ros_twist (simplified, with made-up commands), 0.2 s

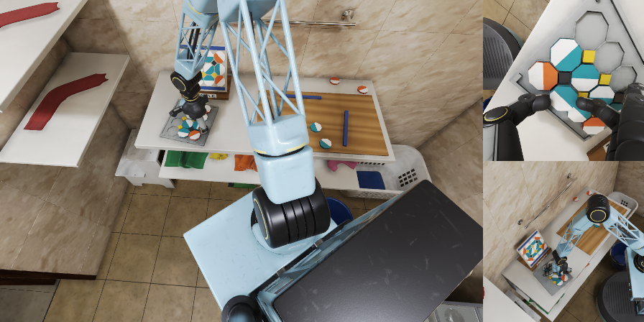R 643 -18 32, 5 0 -100, 100 -3 5, 41, tips 0 -33 158, 30 117 164, 0 31 160, -30 117 164. Camera -5 168 854, 40 -26 -88, -55 -84 0

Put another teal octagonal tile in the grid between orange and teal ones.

twist: {linear: {x: -0.001, y: 0.001, z: -0.014}, angular: {x: 0.00, y: 0.00, z: 0.00}}
gripper: {position: 0.038}
thumb: {thumb_x: 0.000, thumb_y: 0.000, thumb_z: 0.000}
index: {index_x: 0.000, index_y: 0.000, index_z: 0.000}
middle: {middle_x: 0.000, middle_y: 0.000, middle_z: 0.000}
ring: {ring_x: 0.000, ring_y: 0.000, ring_z: 0.000}
